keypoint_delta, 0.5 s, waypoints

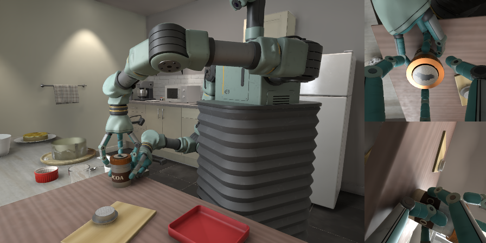R -181 316 731, -17 34 -92, -38 -89 -26, 57, tips 0 27 102, 9 8 148, -60 36 147. L -213 241 731, 0 100 0, 97 1 -25, 87, tips 0 51 146, 45 -26 147, -44 -26 147. Base. Camera 341, 0 16 99, 100 0 0

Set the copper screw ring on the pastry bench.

R501499499494487498504515506t500499503i491501497m510493502 L500500500477501507524501494t500487500i489507500m511507500 B500500500
